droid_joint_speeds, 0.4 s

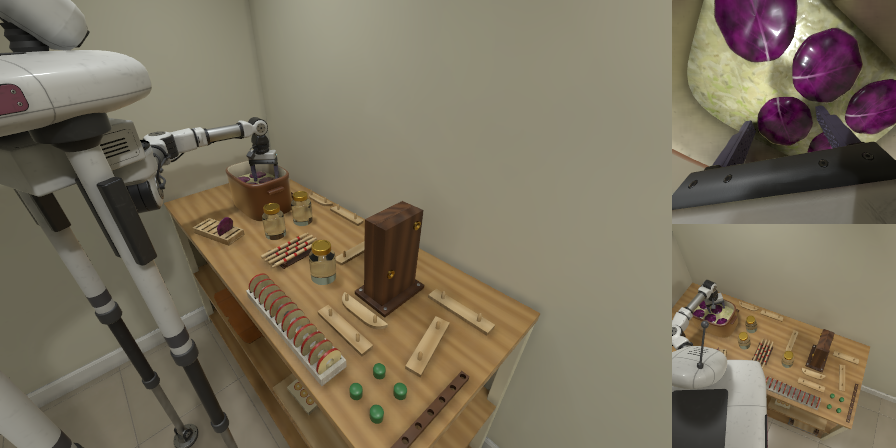R joints -48 90 91 77 89 90 129, 837 103 920, -1 0 -100, -37 93 0, 85. Torso joints 666. Base. Camera -151 -748 1456, 75 40 -53, 44 -90 -4

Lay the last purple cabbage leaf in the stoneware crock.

[-0.11, 0.20, -0.13, 0.23, -0.13, 0.16, -0.29, 0.22, 0.000, 0.000, 0.000, 0.000]
